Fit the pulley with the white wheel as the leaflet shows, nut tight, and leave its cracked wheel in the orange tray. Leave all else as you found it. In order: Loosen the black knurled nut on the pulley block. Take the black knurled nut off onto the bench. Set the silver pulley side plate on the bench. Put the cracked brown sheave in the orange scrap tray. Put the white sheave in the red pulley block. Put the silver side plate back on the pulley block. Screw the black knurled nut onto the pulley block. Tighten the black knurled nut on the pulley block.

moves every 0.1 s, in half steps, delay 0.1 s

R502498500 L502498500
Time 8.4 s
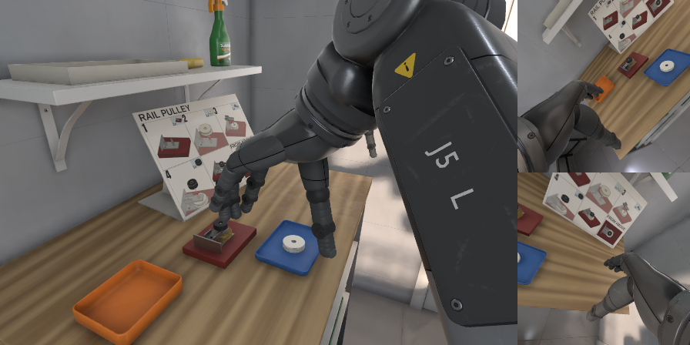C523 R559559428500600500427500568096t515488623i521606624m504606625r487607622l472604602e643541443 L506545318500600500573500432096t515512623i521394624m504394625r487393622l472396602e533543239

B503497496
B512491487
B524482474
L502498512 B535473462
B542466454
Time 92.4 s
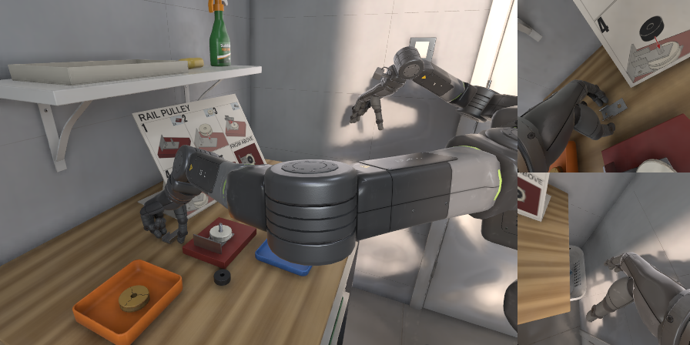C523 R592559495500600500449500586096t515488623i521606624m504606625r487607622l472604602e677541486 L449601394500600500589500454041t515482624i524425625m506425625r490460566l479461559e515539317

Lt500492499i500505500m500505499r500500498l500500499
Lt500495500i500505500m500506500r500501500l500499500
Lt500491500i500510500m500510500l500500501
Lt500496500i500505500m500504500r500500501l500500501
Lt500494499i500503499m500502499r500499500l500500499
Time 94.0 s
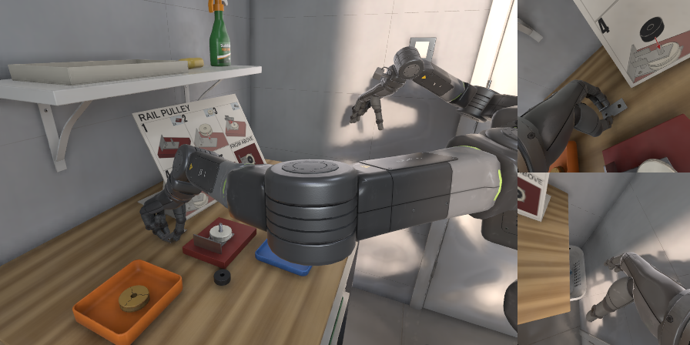C523 R592559495500600500449500586096t515488623i521606624m504606625r487607622l472604602e677541486 L449600394500600499589500454021t515470623i523435625m506435625r490460558l479460553e515539317

L513426494t501481494r500499499l500499499
L529428490
L548434481
L571452471500502500500r499499499
L586470463
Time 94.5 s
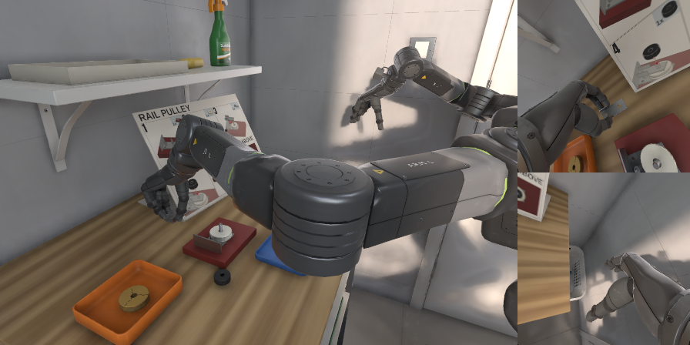C523 R592559495500600500449500586096t515488623i521606624m504606625r487607622l472604602e677541486 L455583391499600500589500454021t515471624i523435625m506435625r490459557l478458551e518540310

L595488460
L593496462e540528444
L573512471e534524457
L546522481e522516472
L523520491e512508488
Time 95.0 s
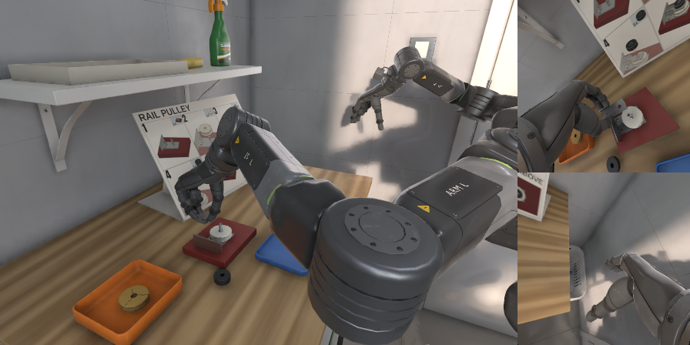C523 R592559495500600500449500586096t515488623i521606624m504606625r487607622l472604602e677541487 L473582383499600500589501454021t515471624i523435625m506435625r490458556l478458551e525544299

hold
hold
hold
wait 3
L502504502
L502512502
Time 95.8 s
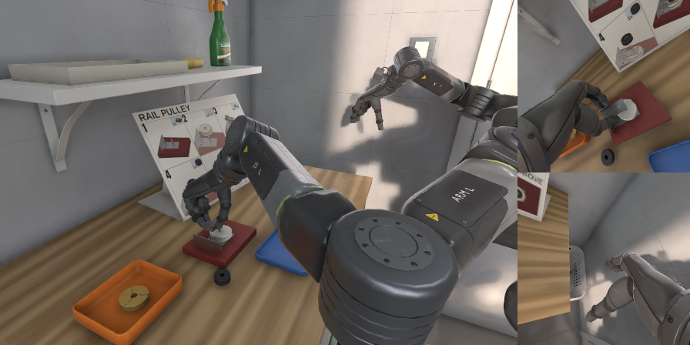C523 R592559495500600500449500586096t515488623i521606624m504606625r487607622l472604602e677541486 L476584382500600500589500454021t515471624i523435625m506435625r490458556l478458551e527545297

L502516502500502500500
L502512500
L502506498
L501502496
L503498495
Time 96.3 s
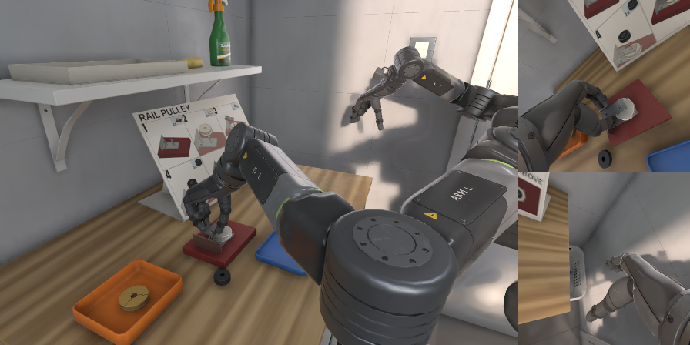C523 R592559495500600500449500586096t515488623i521606624m504606625r487607622l472604602e677541486 L476588382500600500588500453021t515471624i523435625m506435625r490458556l478458551e527545297

L506498497
L506498501
L505498503
L503498506
L501496504
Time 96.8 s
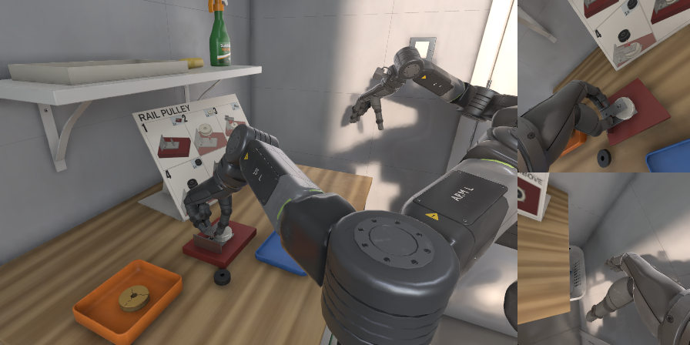C523 R592559495500600500449500586096t515488623i521606624m504606625r487607622l472604602e677541486 L476588382500600500588500453021t515471624i523435625m506435625r490458556l478458551e527545297

L498496500
L498496498
L501498496
L504500497
hold
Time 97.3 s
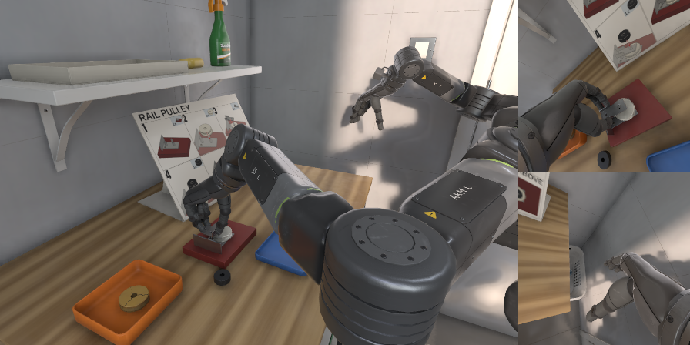C523 R592559495500600500449500586096t515488623i521606624m504606625r487607622l472604602e677541486 L476588382500600500588500453020t514471624i523435625m506435625r490458556l478458551e526545297

L504498499
hold
hold
L502508500
L502518500
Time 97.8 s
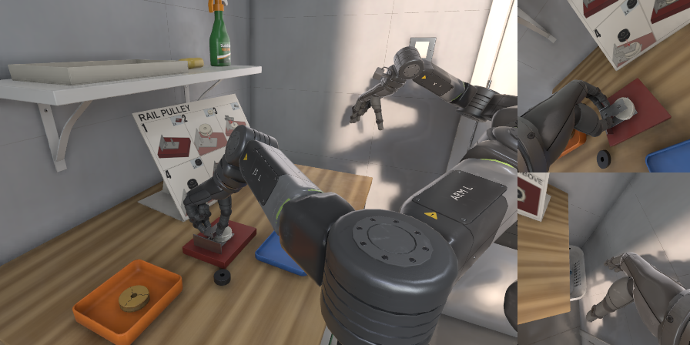C523 R592559495500600500449500586096t515488623i521606624m504606625r487607622l472604602e677541486 L476589382500600500588500453020t514471624i523435625m506435625r490458556l478458551e527545297

L504516497
hold
hold
L502496500
hold
L504496501496502503500
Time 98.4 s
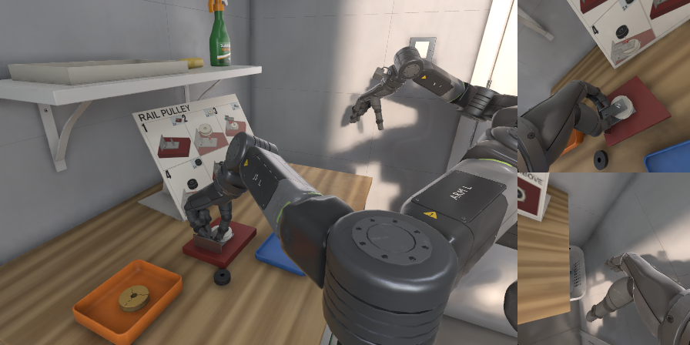C523 R592559495500600500449500586096t515488623i521606624m504606625r487607622l472604602e677541486 L476591382500600500588500453021t514471624i523435625m506435625r490458556l478458551e527545297

L506496501487504506500
L507496505481500509500
L503498510481488509500
L503498508487488508500
L506498501495506505500
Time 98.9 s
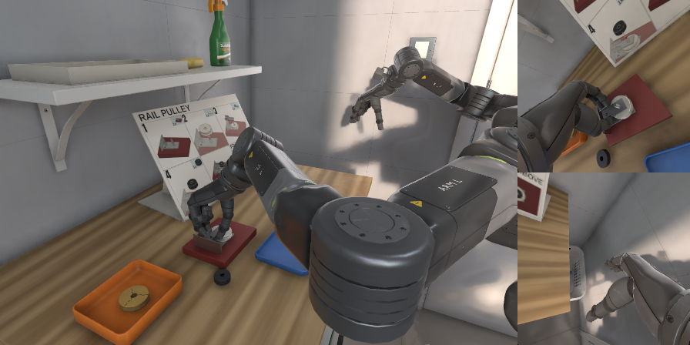C523 R592559495500600500449500586096t515488623i521606624m504606625r487607622l472604602e677541486 L476591383495599489590500456020t514471624i523435625m506435625r490458556l478458551e524544300

Lt504481494m500510495r500499500
L502498498500498500500
L500498500
L502498500500498500500
L504498499500506500500
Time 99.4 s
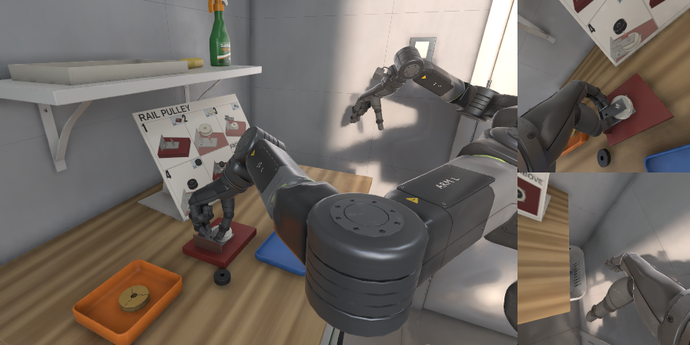C523 R592559495500600500449500586096t515488623i521606624m504606625r487607622l472604602e677541486 L476591383494599488590500456020t514471624i523435625m506435624r490457556l478458551e523543301

L504498499500502500500
L502498500
hold
hold
Lt502490497i499505498m500505498
Lt500499500i500501500m500501500
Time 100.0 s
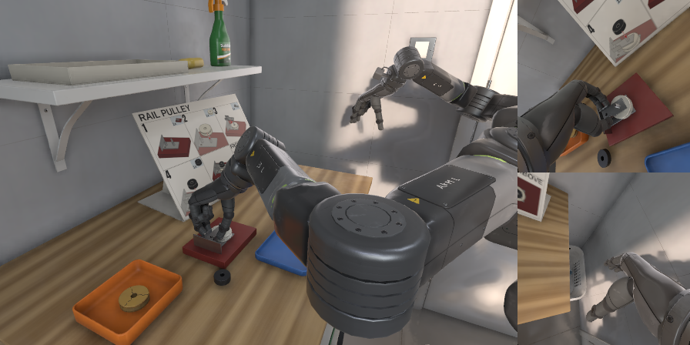C523 R592559495500600500449500586096t515488623i521606624m504606625r487607622l472604602e677541486 L476591383494599488589500454021t514471624i523435625m506435624r490457556l478458551e524543301

Lt500501500i500499500m500499500
Lt500501500i500498500m500498500
Lt500501500i500498500m500498500
Lt500502500i500497500m500497500
Lt501505500i500495500m500495500r500501502l501502502
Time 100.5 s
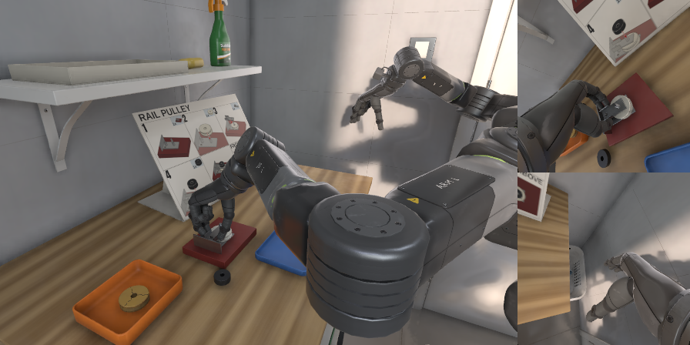C523 R592559495500600500449500586096t515488623i521606624m504606625r487607622l472604602e677541486 L476591383494599488589500454026t514474624i523433625m506433625r490457556l478458551e523543301

Lm500496500r500502506l500501503
Lr500500505l500502506
Lr500501503
Lr500500502l500500503
Lr500500502l501500502
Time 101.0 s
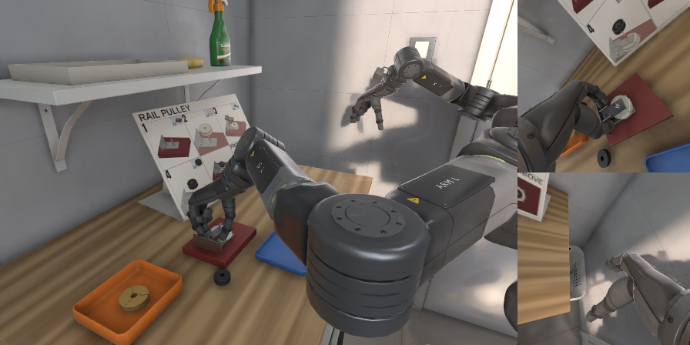C523 R592559495500600500449500586096t515488623i521606624m504606625r487607622l472604602e677541486 L476591383494599488589500454035t515478624i523428625m506428625r490459563l478460558e523543301

Lr500500502
Lr500500502
Lr500500502l500500501
L502494500t500504500i500496500m500496500r500500502
L502472498508500497500t500505500i500495500m500495500r500501501
L503450492517494491500r500501501
L511442468521472491500
L521454440517444493500e526520470
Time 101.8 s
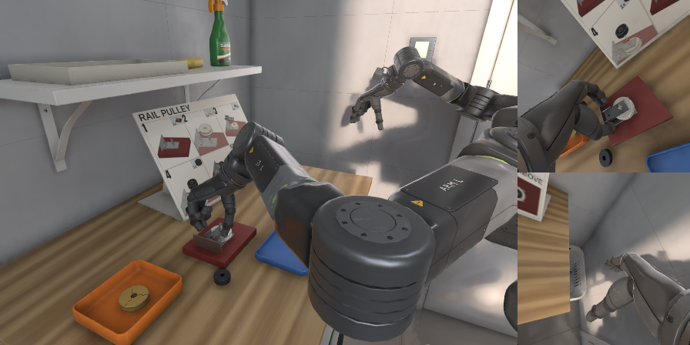C523 R592559495500600500449500586096t515488623i521606624m504606625r487607622l472604602e677541486 L476586382497600494590500457044t515483624i523423625m506423625r490460566l478461559e526544298

L530472419510418499500e524518474
L535488408504404499500e518518483
L537504408500400500500
L536518412498406500500
L525536436498432500500
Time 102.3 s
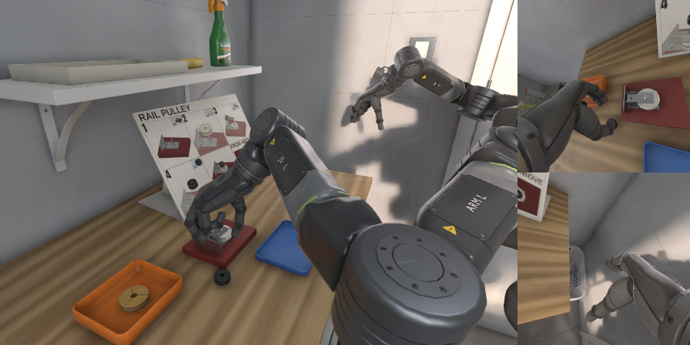C523 R592559495500600500449500586096t515488623i521606624m504606625r487607622l472604602e677541486 L483582365500600501599500516045t515483624i523423625m506423625r490460566l478461559e530547294

L515546465498464500500
L506536487
hold
hold
hold
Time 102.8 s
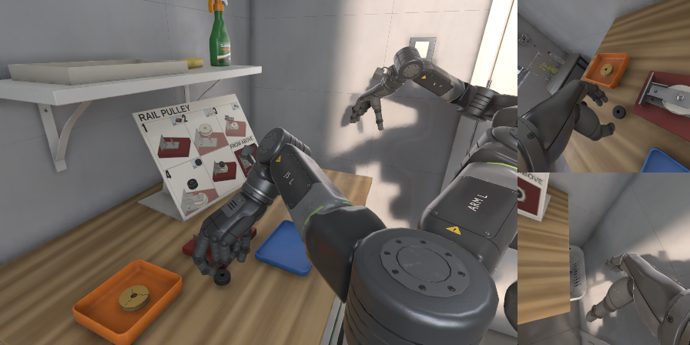C523 R592559495500600500449500586096t515488623i521606624m504606625r487607622l472604602e677541486 L486590357500600500589500546045t515483624i523423625m506423625r490460566l478461559e531547292

hold
L494518511
L487538520
L488548518
L495540509
L502522500
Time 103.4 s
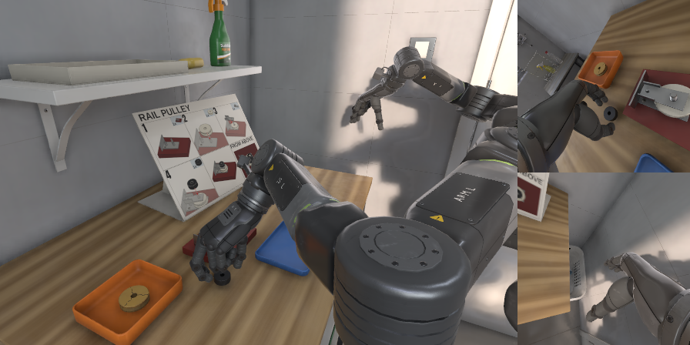C523 R592559495500600500449500586096t515488623i521606624m504606625r487607622l472604602e677541486 L483597359500600500589500546045t515483624i523423625m506423625r490460566l478461559e528546295

hold
hold
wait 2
L502498500t500494500i500505500m500505500
Lt500489500i500510500m500511500
Lt500489500i500511500m500511500
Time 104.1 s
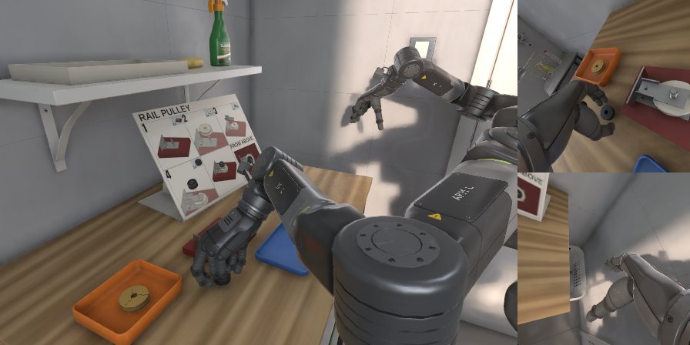C523 R592559495500600500449500586096t515488623i521606624m504606625r487607622l472604602e677541486 L483599359500600500589500546043t515482624i523424625m506424625r490460566l478461559e528545295

Lt500500501i500499500m500499500
Lt500496499i500501499m500501499r500500499l501500499
Lt501490497i500503499m500503498r500500497l501500497
Lt501485496i499508499m500508498
Lt501488497r500500497
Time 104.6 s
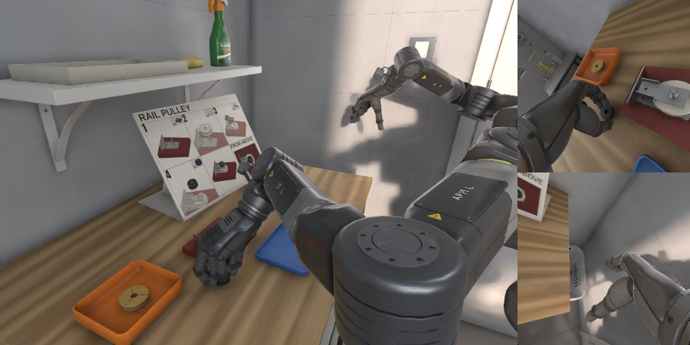C523 R592559495500600500449500586096t515488623i521606624m504606625r487607622l472604602e677541486 L483599359500600500589500546026t515472624i524431625m506432624r490460565l479461558e528545295

Li499507499r500500497l501500498
Ll501500498
Lr500500497l500500498
Lr500500497l500500498
hold
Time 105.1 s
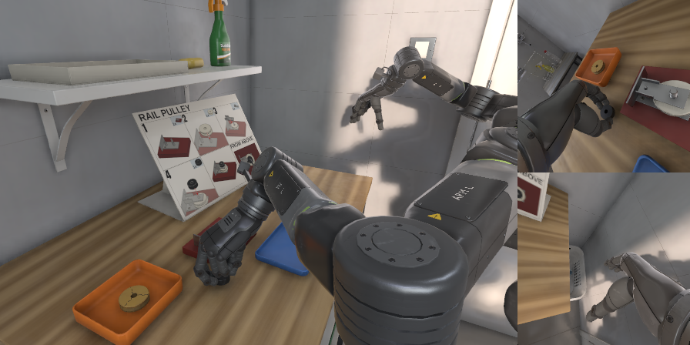C523 R592559495500600500449500586096t515488623i521606624m504606625r487607622l472604602e677541486 L483599359500600500589500546024t515472624i523432625m507433625r490460560l479460554e528545295

Lr500499498l500499498
hold
Re500500500 Le496486503
Lr500499499l500499499e499476504
Le497474505
Le495476505
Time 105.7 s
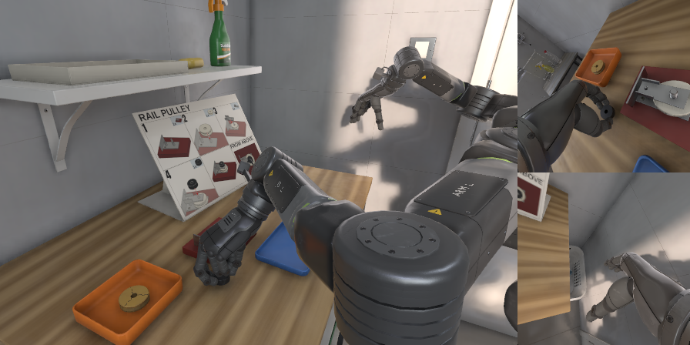C523 R592559495500600500449500586096t515488623i521606624m504606625r487607622l472604602e677541486 L483599359500600500589500546024t515472624i523432625m507433625r490459557l478459552e528542295

Re498498500 Lr499499499l500499499e497474505
Le498472502
Le497474507
Le499476504
Le497476507
